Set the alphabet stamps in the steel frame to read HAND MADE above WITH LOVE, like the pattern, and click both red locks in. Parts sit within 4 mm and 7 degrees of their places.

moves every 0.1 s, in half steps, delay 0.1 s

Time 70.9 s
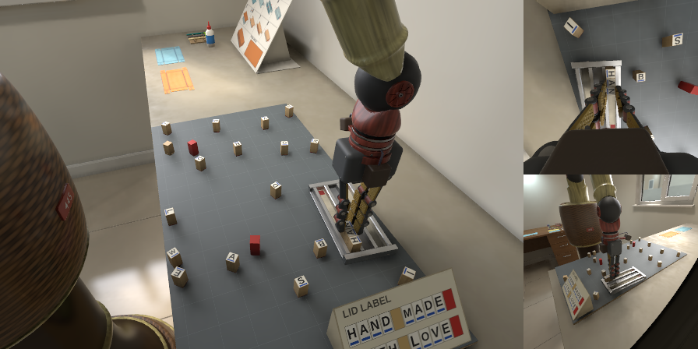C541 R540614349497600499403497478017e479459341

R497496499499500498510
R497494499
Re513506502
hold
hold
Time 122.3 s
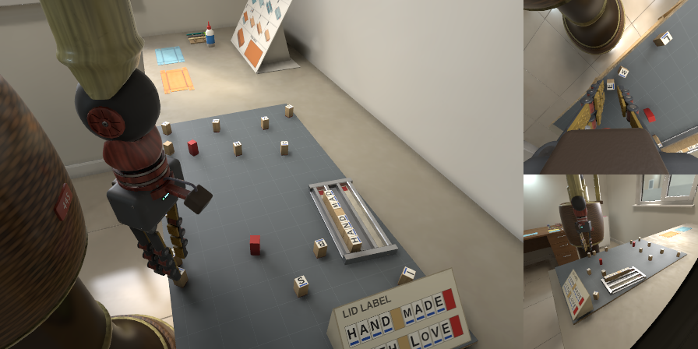C541 R463608325500600500537500593028e453434325

Re496502499
hold
hold
hold
R496506499
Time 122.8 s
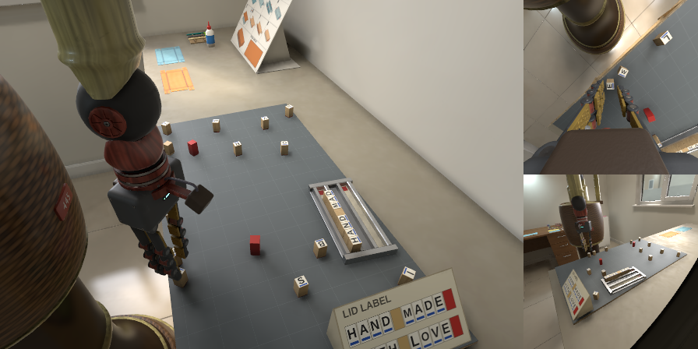C541 R463608325500600500537500593028e452434326

R496514499
R496520499
R497522499
R496522499
R497518499500500500486
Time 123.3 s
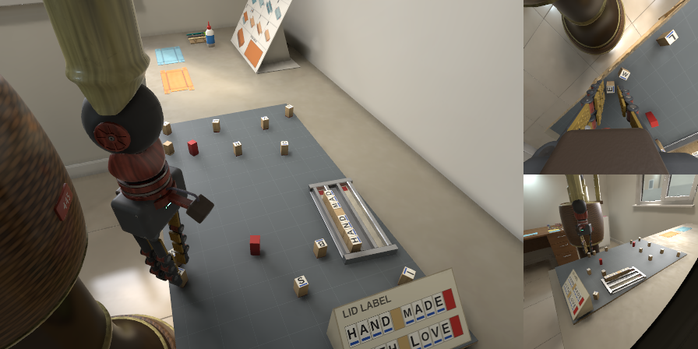C541 R462613325500600500537500593028e455440325

R500510500
R497506499
hold
hold
R500498500
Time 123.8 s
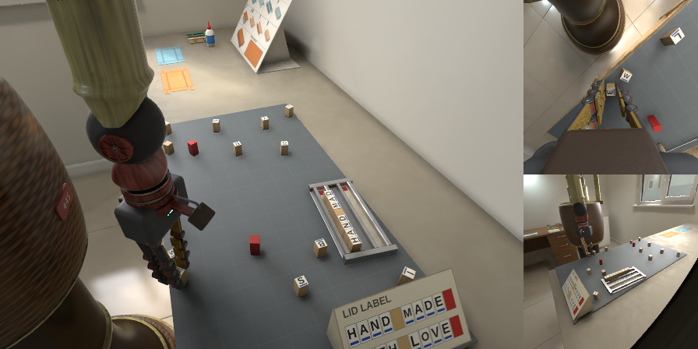C541 R463615325500600500537500593019e456442325

Re463504504
Re463504504
Re473504501
Re485504499
Re488502502
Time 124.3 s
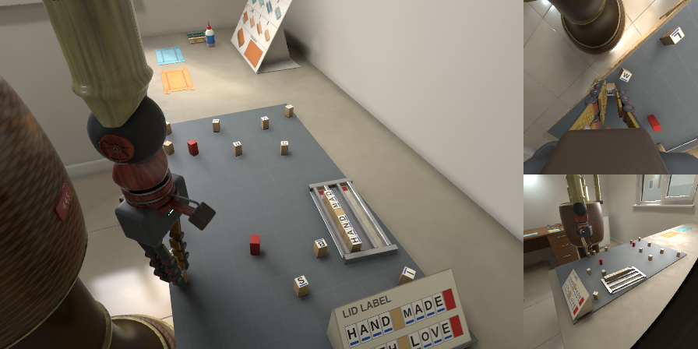C541 R463615325500600500537500593017e454442325

hold
hold
R497484499
R497464499
R503434501500504500500
